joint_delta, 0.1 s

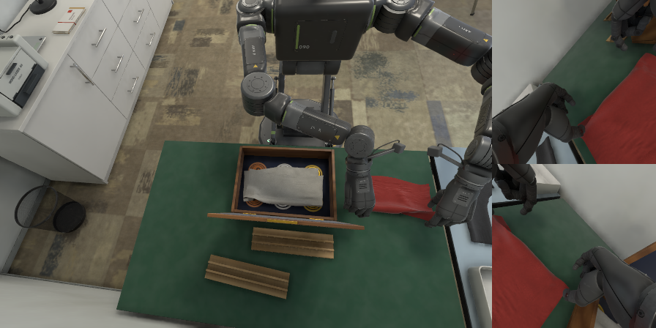R joints 98 -5 -92 62 54 -67 65, 628 136 58, 4 0 -100, 98 19 4, 28, tips 15 17 125, 15 77 125, 6 43 74, -10 40 66, -22 39 60. L joints 89 57 -79 81 81 -52 6, 641 336 57, 3 -2 -100, -94 33 -4, 28, tips 15 -17 125, 15 -77 125, 7 -43 74, -10 -40 66, -21 -39 60. Torso joints 173. Base. Camera 878 -86 835, -42 -15 -89, -11 99 -11

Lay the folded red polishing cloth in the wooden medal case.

R494489498483495508499499t500500500m500500500r500500500l500500500 L495497501488503506488499t500500500i499500500m500500500r500500500l500500500 B500500500
